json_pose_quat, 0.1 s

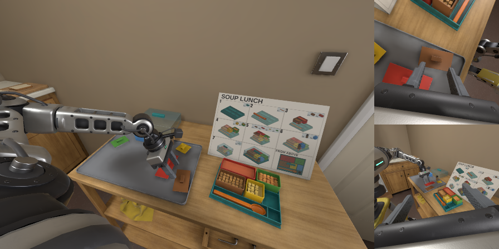R 302 -267 1147, 26 95 -15, 95 -23 21, 110. L 349 294 879, 21 -36 -91, -86 -50 0, 50. Base. Head 37 34. Camera 111 53 1305, 66 50 -56, 60 -80 0
{"right": {"position": [0.302, -0.267, 1.147], "rotation": [0.339, -0.550, -0.522, -0.557], "gripper": 0.110}, "left": {"position": [0.349, 0.294, 0.879], "rotation": [0.108, 0.847, -0.487, 0.185], "gripper": 0.050}, "base": [0.000, 0.000, 0.000], "head": [0.647, 0.595]}

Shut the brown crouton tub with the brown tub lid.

{"right": {"position": [0.303, -0.267, 1.147]}, "left": {"position": [0.353, 0.289, 0.867]}, "head": [0.645, 0.595]}
